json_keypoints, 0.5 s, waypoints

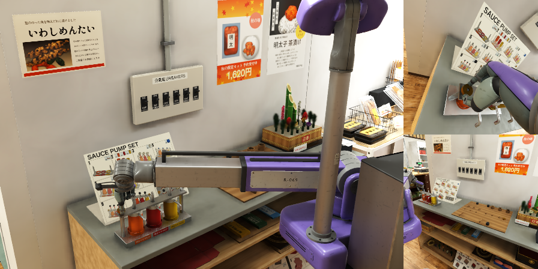R 434 689 145, -1 1 -100, 99 -14 -1, 5, tips 15 29 122, 17 66 123, 7 32 72, -8 29 65, -17 31 57. Base. Camera -859 899 925, 86 -35 -36, -38 -92 0
{"arm": {"points": [434.6, 687.7, 264.7, 421.5, 690.3, 144.8, 445.9, 686.9, 144.6], "thumb": [14.7, 28.9, 121.7], "index": [17.1, 65.6, 122.7], "middle": [6.6, 31.6, 71.6], "ring": [-7.9, 28.9, 65.0], "little": [-17.1, 31.1, 56.8]}, "base": [0.0, 0.0, 0.000]}

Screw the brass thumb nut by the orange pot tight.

{"arm": {"points": [433.6, 689.7, 265.6, 424.6, 693.4, 145.6, 442.8, 685.0, 145.6], "thumb": [19.9, 52.2, 112.5], "index": [19.4, 42.6, 115.6], "middle": [6.6, 31.5, 71.3], "ring": [-8.0, 29.0, 63.8], "little": [-16.5, 30.8, 57.9]}}
